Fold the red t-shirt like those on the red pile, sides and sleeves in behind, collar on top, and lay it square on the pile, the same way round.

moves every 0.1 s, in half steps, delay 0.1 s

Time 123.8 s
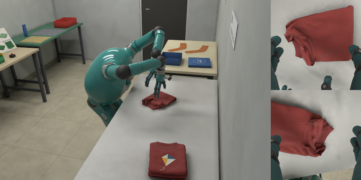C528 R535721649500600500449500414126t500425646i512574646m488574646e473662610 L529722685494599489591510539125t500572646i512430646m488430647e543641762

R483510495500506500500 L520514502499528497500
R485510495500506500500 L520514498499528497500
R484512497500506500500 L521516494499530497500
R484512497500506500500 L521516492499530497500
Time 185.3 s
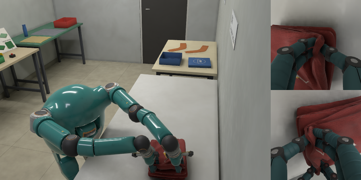C528 R512734479528589537512459590002t500483644i512501645m488502646e421683462 L543735481528588537488542410002t500514645i512495647m488495649e492686525

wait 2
Rt500520491i500486492m500484491 L499506496t500478489i500518490m500522488
R501500498t500506497i500503498m500502497 L499504496t500493496i500501496m500503495
R501498498t500488501i500520501m500519500 L499502496t500514500i500481499m500480498e492502498
Rt500480502i500526502m500533501 L501500498t500523501i500476500m500473499e489504495
R502498501t500478502i500528501m500532500 Lt500525501i500473500m500472499e498500499
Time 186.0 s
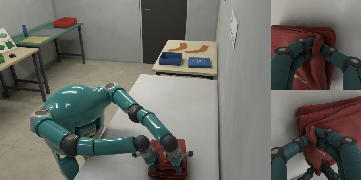C528 R512734479528589536512459591009t500482643i512507645m488507645e421683462 L543735480528589537488541410008t500516644i512490646m488490647e492686525

R502496501t500488501i500521500m500519500 L502498501t500513501i500482500e509492505
Rt500497500i500511500m500507500 L502496501i500491500m500492500e512490508
R499496502 L500494500t500499500m500498500e506492506
Lt500499500e491504495
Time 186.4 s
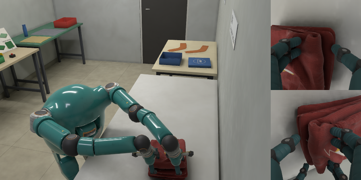C528 R512733479528589536512459591056t500462645i512535646m488536646e422682462 L543735480528589537488541410056t500538645i512465646m488464646e492685525

R500496500 L500496500e478510491
L498498499e489504495
R500496500 L500496500e509492505
L502496501e518484510
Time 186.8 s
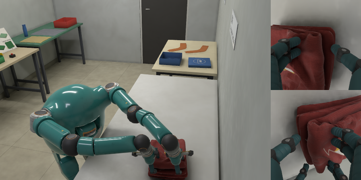C528 R512733479528589536512459591056t500463645i512535647m488536647e421682462 L543734480528589537488541410056t500537645i512464647m488464646e490686524

R500496500 L500494500e517484514
Le512492510
hold
L500498500
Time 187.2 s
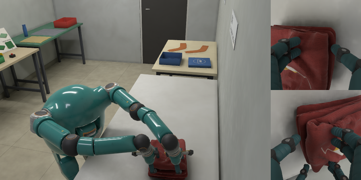C528 R512732479528589536512459590056t500463645i512535647m488536647e421682462 L543733480528589537488541410056t500537645i512464647m488464646e494684526

hold
hold
hold
hold
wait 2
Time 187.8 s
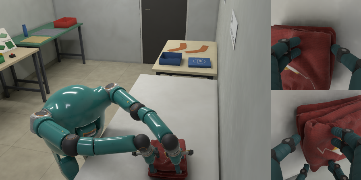C528 R512732479528589536512459590056t500463645i512536647m488536647e421682462 L543733480528589537488541410056t500537645i512464647m488464646e494683526

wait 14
R500490500497500501500t500497500i500504500m500503500 L500490500496500499500t500503500i500496500m500497500
R499480502494500505500t500488500i500512500m500511500 L499480502492500500500t500512500i500488500m500488500
R499474504492498506500t500480500i500520500m500519500 L498474506492500500500t500520500i500480500m500480500
R499474504492498506500t500475500i500524500m500524500 L496474507492500500500t500522500i500476500m500475500
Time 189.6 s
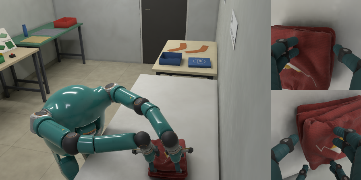C528 R512729479526590534513462592070t500456646i512543647m488543647e422680463 L543730481529590534488538408070t500544646i512457647m488457647e499678530

R497472503492498506500t500473500i500527500m500526500 L496472507491500501500t500526500i500474500m500474500
R494472506492498506500t500482500i500516500m500516500 L497472510491500501500t500519500i500484500m500485500
R493474508492500506500i500511499m500511499 L498470512492500500500i500489499m500490499
R491474510492500506500t500497499 L498470514492498500500t500504499
